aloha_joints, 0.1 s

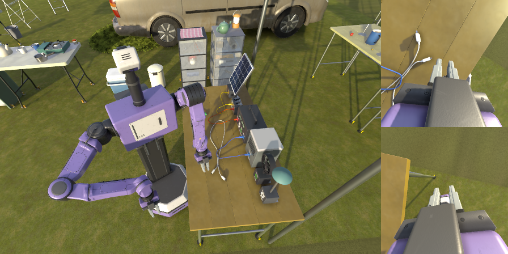R joints 77 55 81 125 -105 -88 108, 456 -170 115, 37 -2 -93, -7 -100 -1, 24. L joints 139 -9 5 140 -13 29 2, 380 205 102, 37 -5 -93, -13 -99 0, 17. Torso joints 820. Base. Camera 843 -130 1154, -58 31 -75, 52 86 -4
[2.418, -0.165, 0.085, 2.446, -0.228, 0.498, 0.034, 0.18, 1.337, 0.961, 1.407, 2.184, -1.829, -1.532, 1.885, 0.26, 0.820, 0.000, 0.000, 0.000]

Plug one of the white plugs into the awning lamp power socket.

[2.419, -0.165, 0.085, 2.451, -0.230, 0.504, 0.033, 0.18, 1.338, 0.962, 1.406, 2.189, -1.831, -1.535, 1.890, 0.26, 0.820, 0.041, 0.002, 0.106]
